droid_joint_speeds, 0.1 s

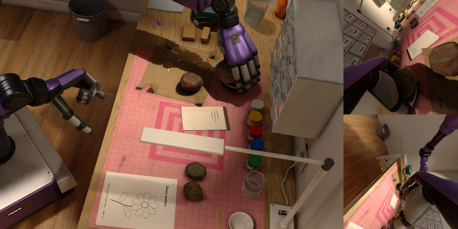R joints 58 3 -71 99 -116 55 113, 576 330 234, 51 49 -71, -70 72 -1, 92, tips 27 1 218, 27 163 219, 11 76 130, -17 71 115, -37 68 104. L joints -2 61 17 70 78 -56 -56, 623 1029 63, 8 25 -96, -94 33 1, 153, tips 27 6 218, 37 -172 219, 7 -173 219, -22 -167 213, -48 -168 187. Torso joints 524. Camera 1422 -59 1422, -45 41 -79, 60 80 7

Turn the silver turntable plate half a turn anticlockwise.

[0.00, 0.00, 0.00, -0.01, 0.01, 0.00, -0.01, 0.45, 0.000, 0.000, 0.000, 0.000, 0.000, 0.000, 0.000, 0.000, 0.000, 0.000, 0.000, 0.000, 0.000, 0.000, 0.000, -0.05, 0.01, -0.05, 0.18, -0.50, 0.14, 1.03, 0.18, 0.000, 0.000, 0.000, 0.000, 0.000, 0.000, 0.000, 0.000, 0.000, 0.000, 0.000, 0.000, 0.000, 0.000, 0.000, 0.000]
